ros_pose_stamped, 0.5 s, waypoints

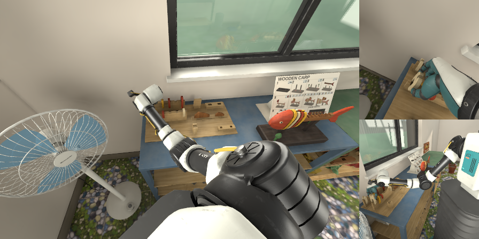R 622 -333 140, 13 18 -97, 81 -59 0, 30, tips 14 15 124, 15 75 125, 6 44 65, -10 41 57, -22 41 52. Base. Head -43 49. Camera 50 -57 740, 48 -45 -76, -68 -73 0
pose: {position: {x: 0.6220, y: -0.3329, z: 0.1400}, orientation: {x: -0.887, y: -0.448, z: -0.101, w: 0.051}}
gripper: {position: 0.0298}
thumb: {thumb_x: 0.0145, thumb_y: 0.0147, thumb_z: 0.1245}
index: {index_x: 0.0146, index_y: 0.0750, index_z: 0.1252}
middle: {middle_x: 0.0064, middle_y: 0.0439, middle_z: 0.0649}
ring: {ring_x: -0.0096, ring_y: 0.0410, ring_z: 0.0575}
little: {little_x: -0.0215, little_y: 0.0410, little_z: 0.0523}
base: {forward: 0.0000, left: 0.0000, turn_left: 0.000}
head: {pan: -0.750, tilt: 0.855}

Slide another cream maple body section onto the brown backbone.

pose: {position: {x: 0.6204, y: -0.3385, z: 0.2431}, orientation: {x: -0.883, y: -0.456, z: -0.100, w: 0.053}}
gripper: {position: 0.0148}
thumb: {thumb_x: 0.0150, thumb_y: 0.0262, thumb_z: 0.1233}
index: {index_x: 0.0160, index_y: 0.0624, index_z: 0.1232}
middle: {middle_x: 0.0064, middle_y: 0.0449, middle_z: 0.0630}
ring: {ring_x: -0.0106, ring_y: 0.0419, ring_z: 0.0558}
little: {little_x: -0.0216, little_y: 0.0422, little_z: 0.0507}
base: {forward: -0.0001, left: 0.0000, turn_left: 0.000}
